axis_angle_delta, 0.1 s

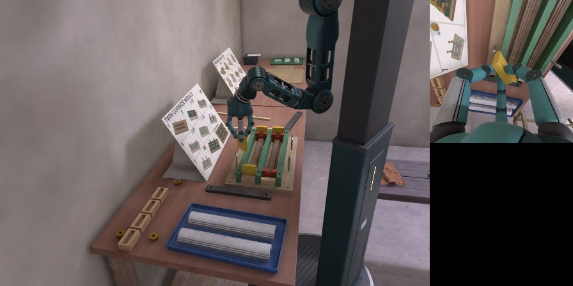R 250 208 164, 0 0 -100, -97 -22 0, 21, tips 0 -20 153, 13 8 153, -18 10 153. Base. Camera -451 978 701, 65 -59 -47, -70 -71 -8

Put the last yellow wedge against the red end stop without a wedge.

position: -2.9 0.2 -0.2; rotation: 0.02 0.05 1.00 9.5; gripper: 0.6; thumb: 0.0 0.2 -0.1; index: -1.6 -0.9 -0.9; middle: 0.5 -0.3 -0.2
base: 0.0 0.0 0.0
